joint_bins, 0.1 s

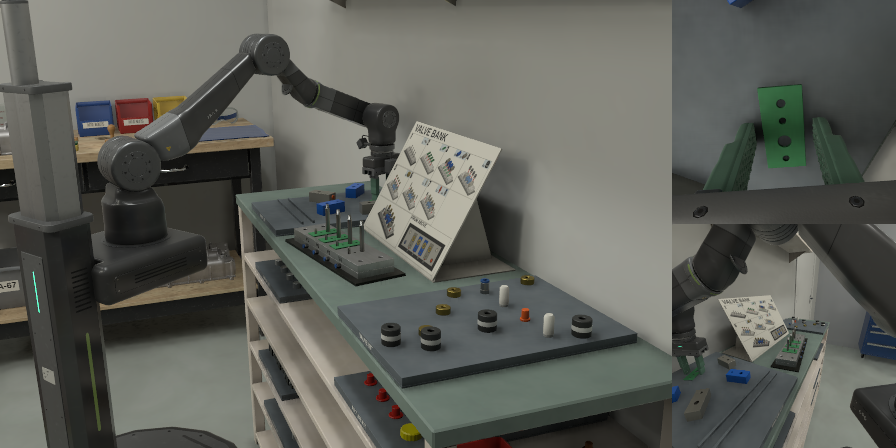R joints 19 65 47 0 68 81, 684 -288 31, -1 0 -100, 98 -18 -1, 44. Torso joints 492. Base. Camera -1003 -1437 548, 76 59 -28, 61 -79 -3

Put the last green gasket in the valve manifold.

128 128 128 128 128 128 9 128 128 128 128
